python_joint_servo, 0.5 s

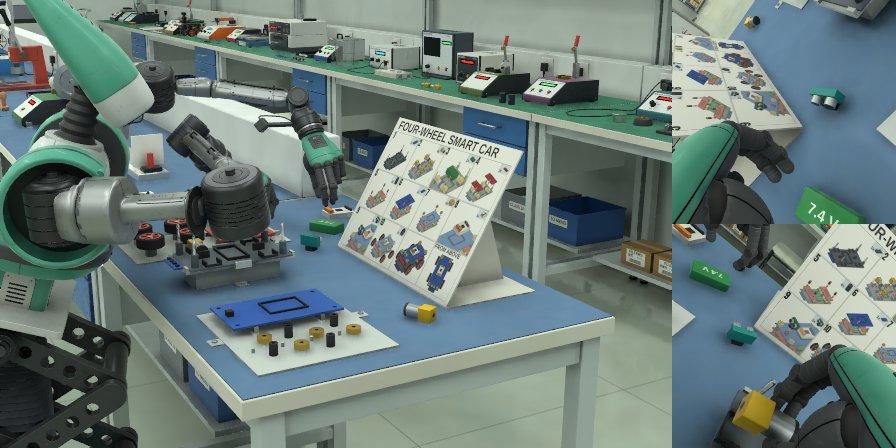R joints 112 26 -79 131 57 -94 84, 429 49 99, 12 4 -99, 95 30 13, 18, tips 14 28 124, 24 61 126, 6 62 125, -10 43 56, -22 42 51. L joints -30 124 42 84 146 -60 -77, 604 286 80, 16 4 -99, -19 98 1, 49, tips 15 -15 125, 24 -78 125, 7 -79 126, -10 -40 66, -21 -39 59. Torso joints 112. Base. Camera 281 -1719 583, 17 95 -27, 98 -17 -1
right.servo_j([1.958, 0.460, -1.376, 2.291, 0.988, -1.640, 1.467])
right.gripper.move(0.018)
right.move_thumb(0.014, 0.028, 0.124)
right.move_index(0.024, 0.061, 0.126)
right.move_middle(0.006, 0.062, 0.125)
right.move_ring(-0.010, 0.043, 0.056)
right.move_little(-0.022, 0.042, 0.051)
left.servo_j([-0.520, 2.168, 0.728, 1.463, 2.552, -1.045, -1.345])
left.gripper.move(0.049)
left.move_thumb(0.015, -0.015, 0.125)
left.move_index(0.024, -0.078, 0.125)
left.move_middle(0.007, -0.079, 0.126)
left.move_ring(-0.010, -0.040, 0.066)
left.move_little(-0.021, -0.039, 0.059)
torso.move(0.112)
base.move(0.000, 0.000, 0.000)

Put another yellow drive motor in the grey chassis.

right.servo_j([1.968, 0.462, -1.385, 2.294, 0.994, -1.632, 1.475])
right.gripper.move(0.004)
right.move_thumb(0.017, 0.043, 0.120)
right.move_index(0.023, 0.053, 0.123)
right.move_middle(0.006, 0.057, 0.123)
right.move_ring(-0.010, 0.043, 0.055)
left.servo_j([-0.925, 2.412, 1.019, 0.877, 2.558, -1.092, -1.486])
left.move_index(0.023, -0.079, 0.125)
left.move_ring(-0.010, -0.041, 0.065)
torso.move(0.113)
